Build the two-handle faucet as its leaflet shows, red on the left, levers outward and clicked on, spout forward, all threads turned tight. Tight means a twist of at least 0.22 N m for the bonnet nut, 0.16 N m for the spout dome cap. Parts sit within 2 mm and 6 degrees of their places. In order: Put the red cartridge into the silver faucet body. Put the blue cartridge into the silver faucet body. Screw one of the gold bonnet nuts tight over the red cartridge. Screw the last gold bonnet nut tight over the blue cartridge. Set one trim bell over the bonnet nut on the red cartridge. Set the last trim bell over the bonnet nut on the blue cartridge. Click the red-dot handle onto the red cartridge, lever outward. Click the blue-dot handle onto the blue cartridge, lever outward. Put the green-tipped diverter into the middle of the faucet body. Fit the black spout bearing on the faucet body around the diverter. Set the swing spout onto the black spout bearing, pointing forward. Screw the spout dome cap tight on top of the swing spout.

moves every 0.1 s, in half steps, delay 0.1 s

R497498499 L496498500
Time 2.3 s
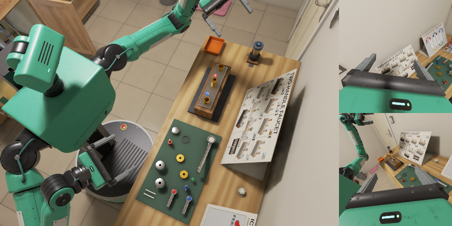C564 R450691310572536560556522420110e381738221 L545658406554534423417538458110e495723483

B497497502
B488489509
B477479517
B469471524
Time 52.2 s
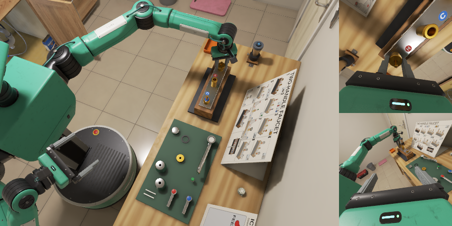C564 R418691314561536571569522431110e365738214 L547757439500600500400500495036e458697468

L497496499500606500500
L497496499499606498500
L497496499499606498500e504500495
L497496499499606498500
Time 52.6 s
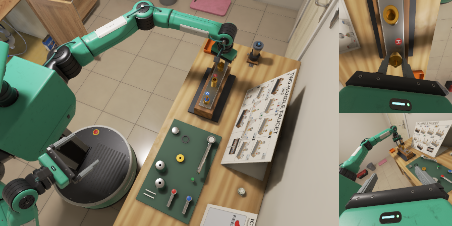C564 R418691314561536571569522431110e365738214 L547757439500600500428500569036e458698468

L497496499499606498500
L497496499499606498500
L497496499499582498500
L497496499499540498500
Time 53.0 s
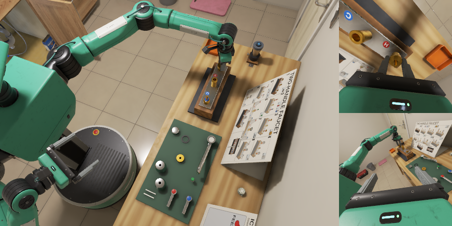C564 R418691314561536571569522431110e364738214 L547757439500600501498499600036e458698468

hold
hold
L497496499498500501511
hold
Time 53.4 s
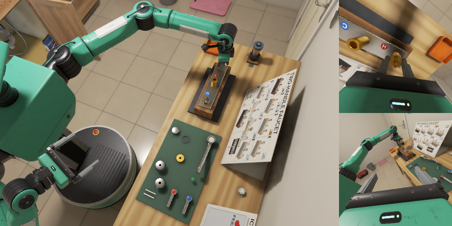C564 R418691314561536571569522431110e364738214 L547757439500600500508500600037e458698468

hold
hold
L497498499499492498500
L497498499500454500500e502492495
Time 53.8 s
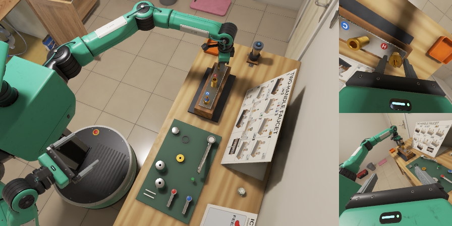C564 R418691314561536571569522431110e365738214 L547757439500600500507500600047e458698468

L497496499500414500500
L497494499500396500500
L497496499500394500500
L497498499500394500500
